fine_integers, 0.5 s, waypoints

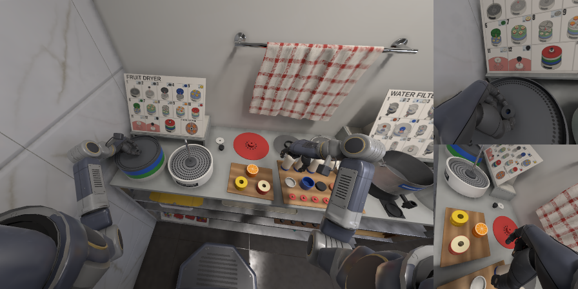R 464 -265 993, 6 -3 -100, 72 70 2, 46, tips 15 5 125, 15 88 125, 6 43 74, -10 40 66, -22 40 59. L 517 437 919, 20 -37 -91, -89 -45 0, 12, tips 17 -28 124, 15 -67 125, 7 -45 63, -10 -42 56, -22 -41 51. Base. Head 5 50. Camera 109 7 1500, 64 6 -77, 9 -100 0
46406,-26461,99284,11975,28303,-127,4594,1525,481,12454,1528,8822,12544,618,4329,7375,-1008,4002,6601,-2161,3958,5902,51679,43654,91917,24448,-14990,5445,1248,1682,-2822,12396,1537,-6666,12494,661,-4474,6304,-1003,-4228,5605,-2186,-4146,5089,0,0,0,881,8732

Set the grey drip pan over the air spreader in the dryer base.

46435,-26356,99267,11977,28305,-126,4579,1517,465,12373,1532,8839,12544,620,4330,7385,-1015,4020,6571,-2135,3956,5874,51697,43552,94953,24407,-14984,5421,0,1660,-4295,11992,1683,-5170,12071,664,-4451,6322,-1015,-4248,5588,-2131,-4102,5119,4,0,0,901,8703
